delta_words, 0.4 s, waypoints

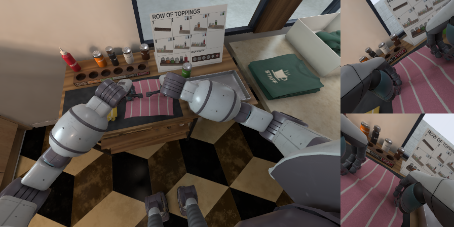R -24 637 439, 0 100 2, -13 -2 99, 0, tips 23 56 149, 33 80 154, 8 67 152. L -212 637 411, 0 100 3, 15 3 -99, 0, tips 23 -52 151, 33 -72 154, 9 -67 153. Base. Camera 1421, 0 90 44, 100 0 0

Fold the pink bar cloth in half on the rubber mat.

R right 1 up 12 near 2 tipnear 1 open 54t499463505i500521501m500531503 L up 9 near 1 tipnear 1 open 48t498532502i500477500m500475501 B500500500
